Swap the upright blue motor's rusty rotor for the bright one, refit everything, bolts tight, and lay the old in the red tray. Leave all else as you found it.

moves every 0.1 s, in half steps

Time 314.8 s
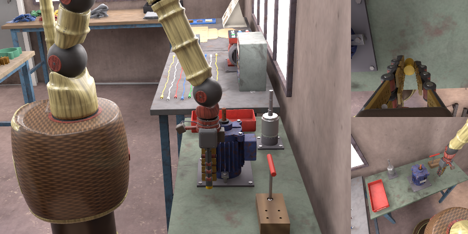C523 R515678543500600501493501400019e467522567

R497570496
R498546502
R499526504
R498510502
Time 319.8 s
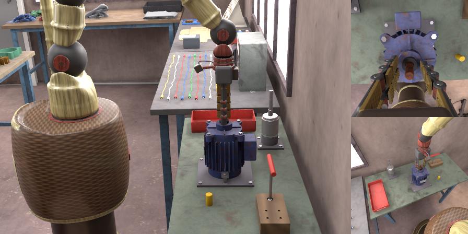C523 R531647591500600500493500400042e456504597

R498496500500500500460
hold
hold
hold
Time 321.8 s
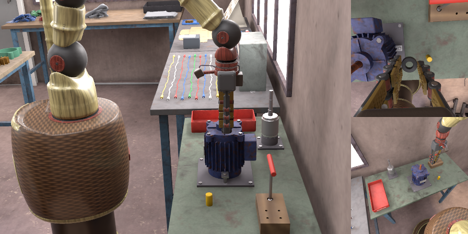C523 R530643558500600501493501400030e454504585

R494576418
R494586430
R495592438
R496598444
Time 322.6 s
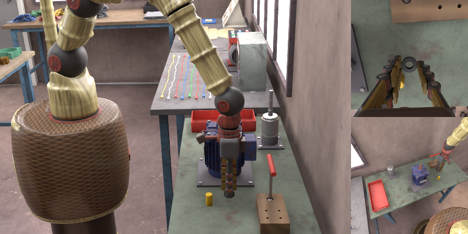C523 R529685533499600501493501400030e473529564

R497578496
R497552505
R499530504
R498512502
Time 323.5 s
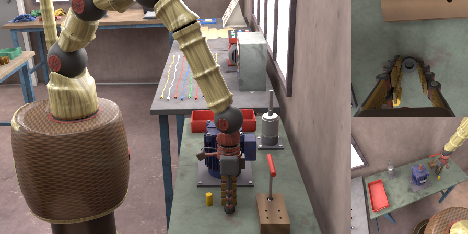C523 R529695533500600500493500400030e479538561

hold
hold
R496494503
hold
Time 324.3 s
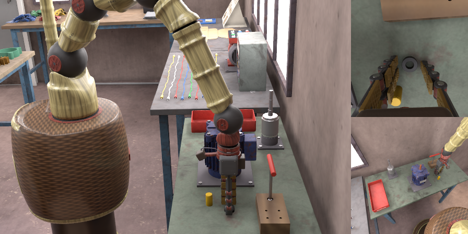C523 R529696534500600500492500400044e478538561

R500438500500534500500
R498436502500536500500
R498436502500536500500
R498436500500536500500
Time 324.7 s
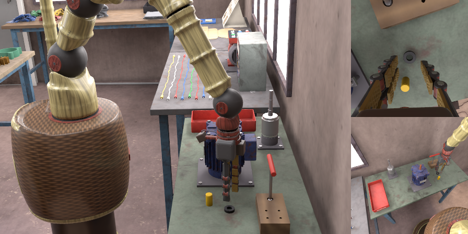C523 R529682534501600500465500406044e473529564

R498436500500538502500
R498436500500538502500
R500436500500536500500
R498436500500536500500
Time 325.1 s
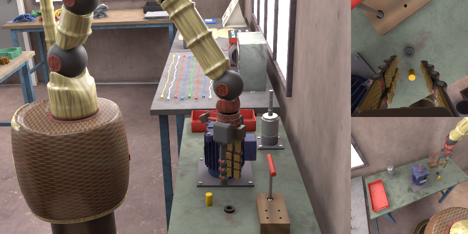C523 R529669533500600500441500419044e467521567

R498436502500536500500
R498436502500536500500
R504440501502538500500
R512448500502538502492
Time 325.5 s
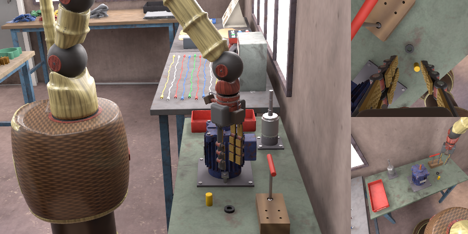C523 R529656533501600500421501439044e462514570

R526462498500536502500
R538474501500536500500
R549484501500536500500
R555490500500536500500
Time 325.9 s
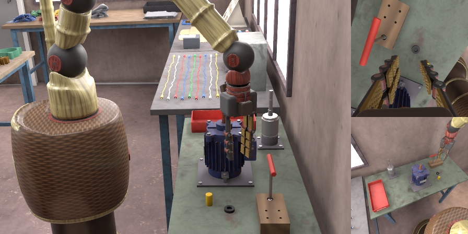C523 R537650533500600500407500462038e465515570

R558492498500536500500
R559492500500538500500
R559492500500538498500
R557492500500536498500
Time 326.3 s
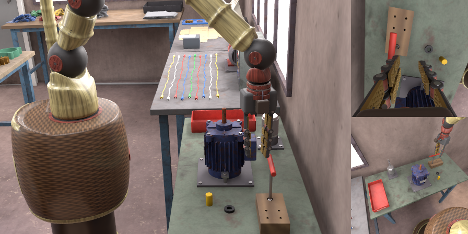C523 R549650533499600501401499485036e472521569

R549494501500530498500
R540492500500524498500
R520494501500514500500
R504496501500506500500
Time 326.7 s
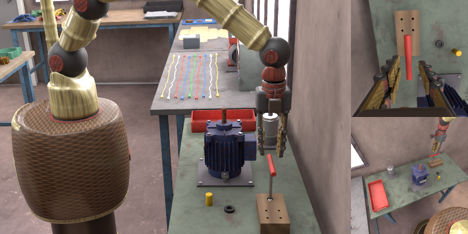C523 R559649532500600501400500506036e477525569

R498496500
hold
R498498500
R498510500498498498500
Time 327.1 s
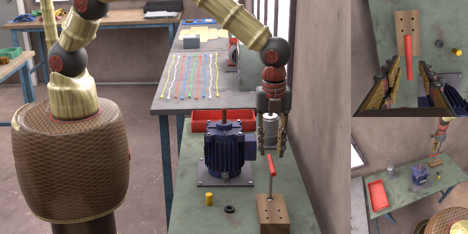C523 R559649532500600501400500507036e477525569

R498524500
R498534502
R498534502
R498530502
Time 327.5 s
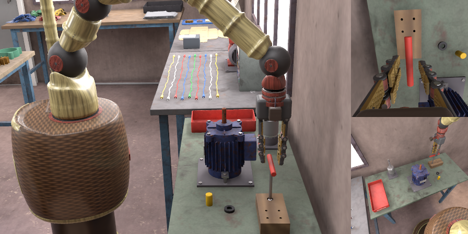C523 R560656532500600500400500507036e479528568

R496522503
R496510503
hold
hold
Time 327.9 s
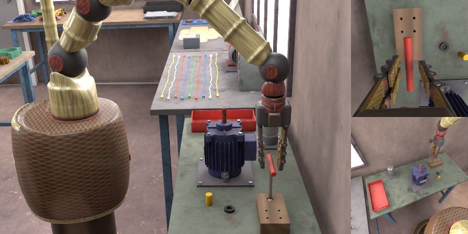C523 R559659532500600500400500507036e480530567

R498496500500500500464
hold
hold
hold
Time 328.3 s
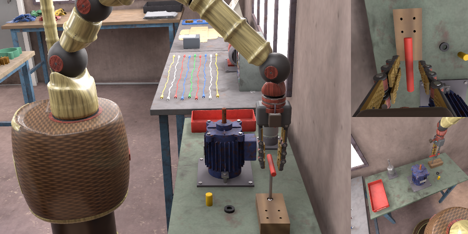C523 R560659532500600500400500507036e480530567

hold
hold
hold
hold
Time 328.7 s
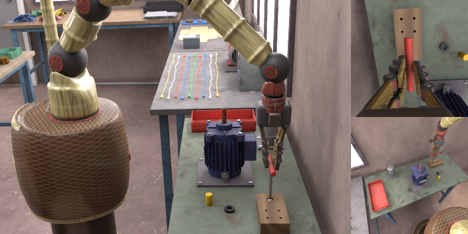C523 R559659532500600500400500507014e480530567

hold
hold
hold
hold
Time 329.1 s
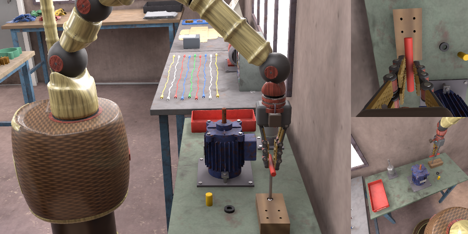C523 R560659532500600500400500507013e480530567

R496474503500504500500
R496450503500508500500
R498424502500512498500
R495414507500516500500
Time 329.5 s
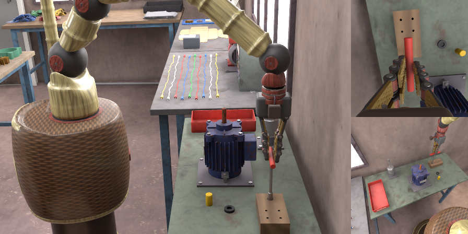C523 R559651532501600500401501512013e477525569

R492414517500518500500
R486422532500518500500
R479428551500518502500
R475430566500518502500
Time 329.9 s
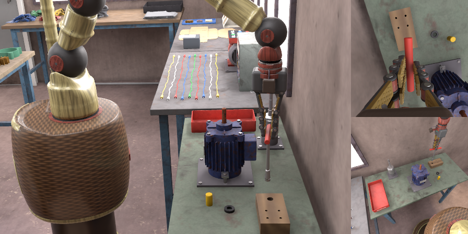C523 R557635538501600500403501525013e470516574

R470430573500518500500
R468428575500520500500
R468428575502520502500
R470432575502520502500
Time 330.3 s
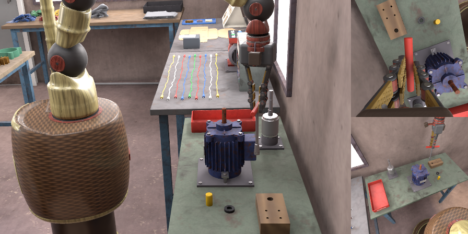C523 R551621554501600499408501538013e460506584

R470446575502520502500
R470460575500518500500
R470476573500516500500
R473488566502514500500
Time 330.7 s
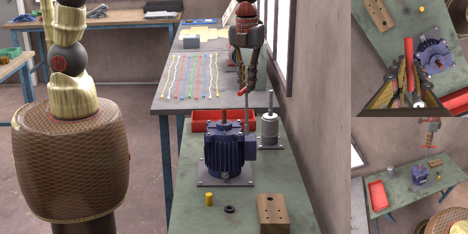C523 R545612570501600499414501550013e451500591

R481500547502510502500
R488508530502508502500
R494506513
hold
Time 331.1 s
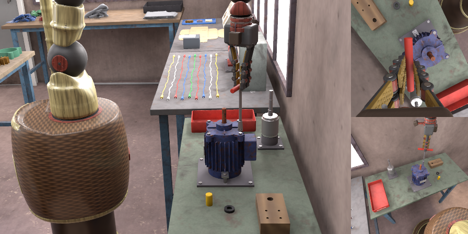C523 R543614577500600500417500556013e449499594

hold
hold
R498502502
R500508502498500500500
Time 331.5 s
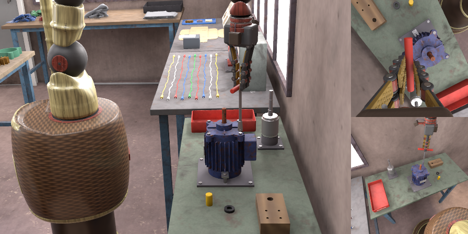C523 R542614577500600500417500556013e449499594

R500512502
R498512502
R496508501
hold
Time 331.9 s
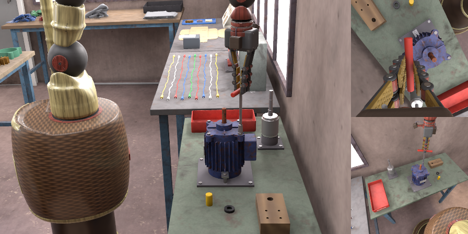C523 R543617577500600500417500556013e451500594

hold
R498496500500456500500
R498496500500410500500
R498496500500390500500
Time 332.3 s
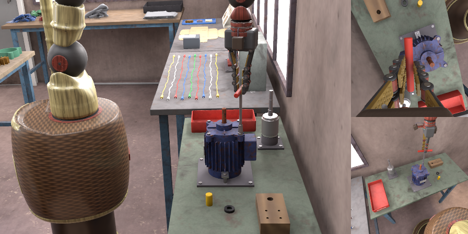C523 R543617577500600500404500527013e451500594

R498496500500388498500
R498496500500388498500
R498496500500388498500
R498496500500390498500
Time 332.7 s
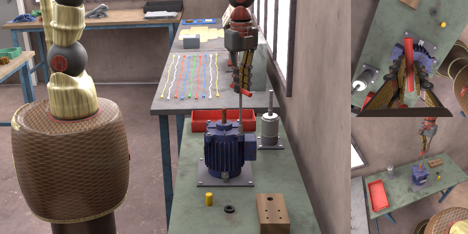C523 R543617577500600500414500448013e451500594

R498496500500390498500
R498498500500388498500
R500498500500388500500
R500496500500388500500
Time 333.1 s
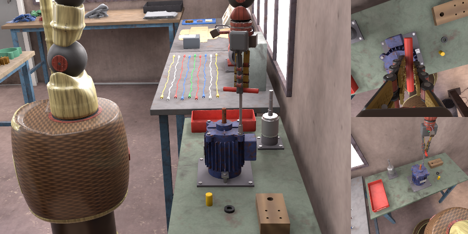C523 R543617577500600500469500405013e451500594

R498496500500388498500
R496496501500388498500
R496496501500390498500
R498496500500390498500
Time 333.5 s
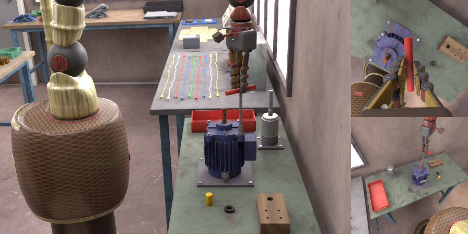C523 R543617577500600500556500417013e451500594

R498496500500390500500
R500496502500388500500
R498498502500388500500
R498498502500388498500
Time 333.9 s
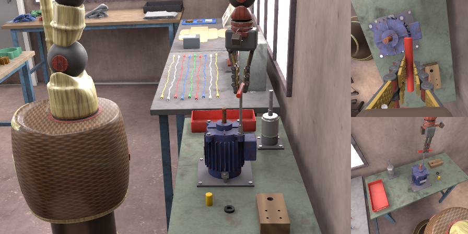C523 R543617577500600499599500484013e451500594

R496496501502390498500
R496496501502390500500
R498496500500388500500
R498496502500388500500
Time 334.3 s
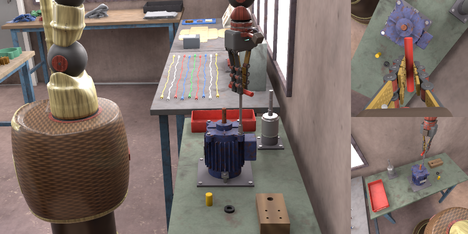C523 R543617577500600500585500552013e451500594

R498494502500396500500
R496484501500434500500
R496474501502482498500
R496476501502542498500
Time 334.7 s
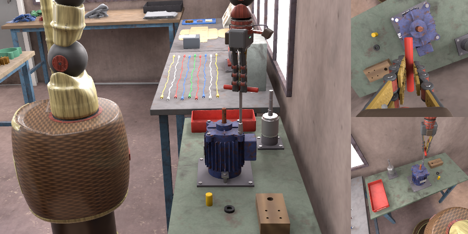C523 R543615577500600500542500591014e450499594

R496486501500588500500
R498496500500608502500
R500498502500610500500
R498498500500610500500
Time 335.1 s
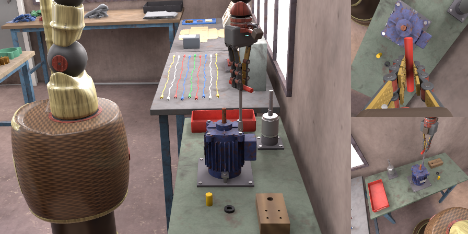C523 R543614577500600500591499541013e449499594

R496496501498612500500
R496494501500612500500
R498494502500612500500
R498496500500612500500
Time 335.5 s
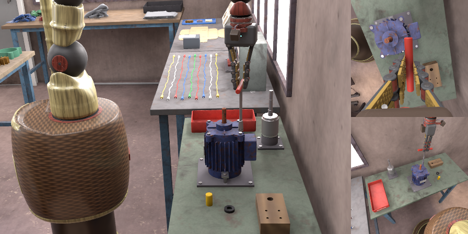C523 R543614577501600500596499472013e449499594

R498498500500612500500
R498496500500612500500
R498494500500612500500
R498496500500612500500
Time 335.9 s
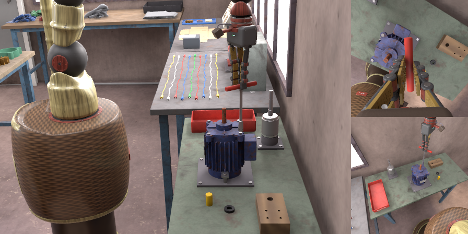C523 R543614577500600500535500406013e449499594

R496496503500614500500
R496496503500614500500
R498496500500612500500
R498496500500612500500
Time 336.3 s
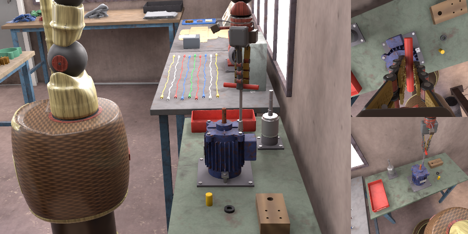C523 R543614577500600500464500407013e450499594

R498496500500612500500
R496496501500612498500
R496496501500612498500
R496494501500612500500
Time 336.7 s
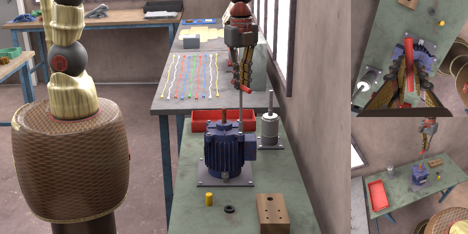C523 R543614577501600500407500462013e449499594

R498494502500612500500
R500496502500612500500
R498496500500612500500
R496496501500612500500
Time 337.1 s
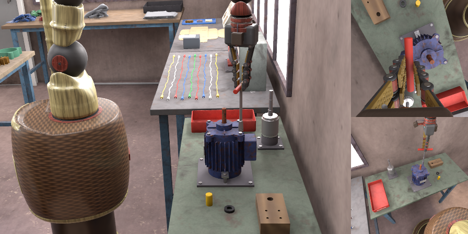C523 R543614577500600500414500551013e449499594

R496496501500606500500
R498496500500568500500
R498496500
R498496502498504500500
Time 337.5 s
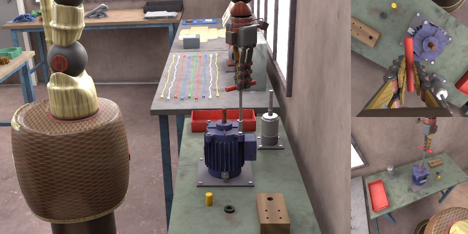C523 R543614577500600500449500586013e449499594

hold
hold
R496500501
R496506499
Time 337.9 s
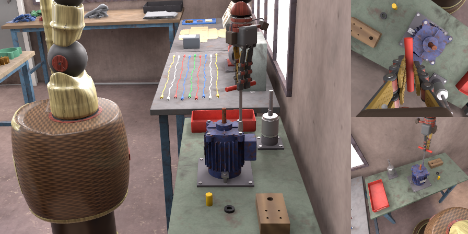C523 R543614577500600499450501586013e450499594

R498512498
R498514500
hold
hold
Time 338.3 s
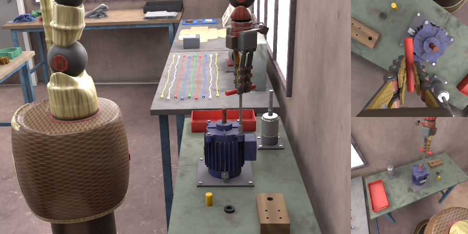C523 R543617577500600500450500586013e451500594

hold
hold
hold
R498498500502456500500
R498498500502410500500
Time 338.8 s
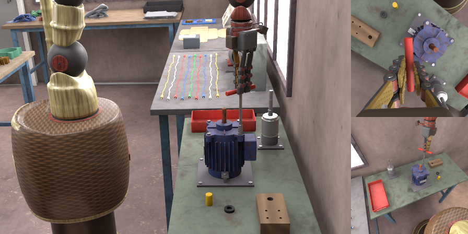C523 R543617577500600500447500585013e451500594

R496498501500388500500
R496498503500388500500
R496498501500388500500
R498498500500388500500
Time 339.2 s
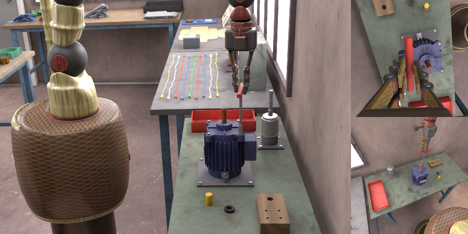C523 R543617577500600500402500521013e450500594

R498496500500388500500
R498498500500388500500
R498498500500386500500
R498498500500386500500
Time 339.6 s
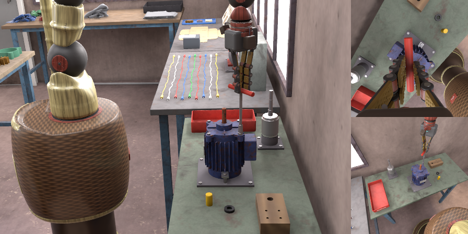C523 R543617577500600500424500435013e451500594

R498496500500388500500
R498496500500388500500
R498496500500388500500
R498496500500388498500
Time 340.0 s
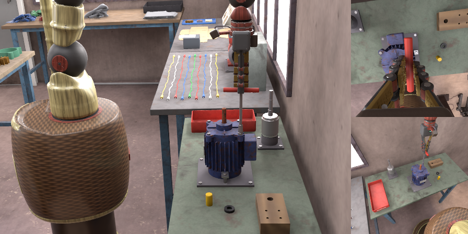C523 R543617577500600500486500401013e451500594

R498496500500388498500
R498496500500388498500
R498496500500388500500
R498496500500388498500
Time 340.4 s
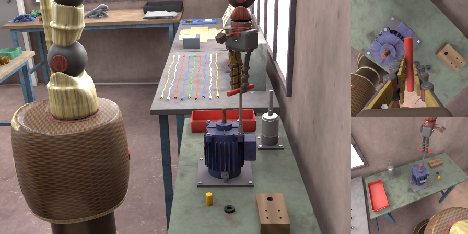C523 R543617577500600500570500429013e451500594

R498496500500388498500
R498496500500386498500
R498496502500386498500
R498498502500388498500
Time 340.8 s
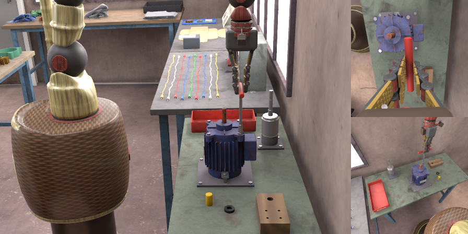C523 R543617577500600500600500504013e451500594

R498498502500388498500
R498496500500388500500
R498496500500388500500
R496494501500396500500
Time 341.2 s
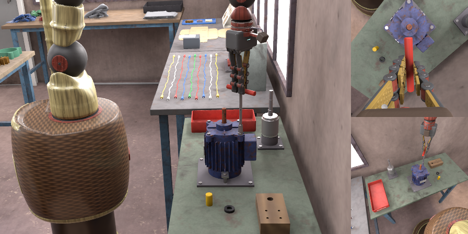C523 R543617577500600500566500575013e451500594

R496484501500434498500
R496472501500482498500
R498474500500540498500
R498486500500586500500
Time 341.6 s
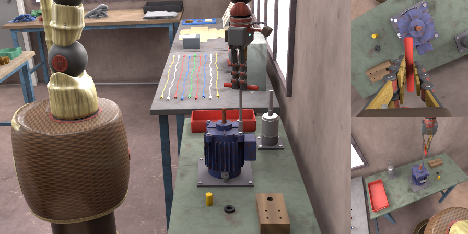C523 R543614577501600500552500585014e449499594

R498496500500608500500
R498498500500612500500
R498496502500612500500
R496496501500612500500
